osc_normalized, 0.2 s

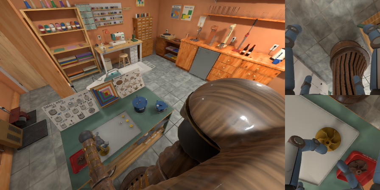R 504 115 876, 0 1 -100, 22 98 1, 41, tips 0 -31 163, 145 0 158, 0 30 163, -146 0 157. L 49 563 866, 0 0 -100, 97 23 0, 195, tips 0 110 179, 110 0 179, 0 -110 179, -110 0 179. Base. Head -36 46. Camera 96 -44 1792, 56 -41 -72, -59 -81 0

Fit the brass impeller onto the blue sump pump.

[-0.026, -0.100, 0.002, 0.000, -0.002, 0.016, 0.58, 0.000, 0.000, 0.000, 0.000, 0.000, 0.000, 0.000, 0.000, 0.000, 0.000, 0.000, 0.000, 0.000, 0.000, 0.000, 0.000, 0.000, 0.000, -1.00, 0.000, 0.000, 0.000, 0.000, 0.000, 0.000, 0.000, 0.000, 0.000, 0.000, 0.000, 0.000, 0.000, 0.000, 0.000, 0.000, 0.000]
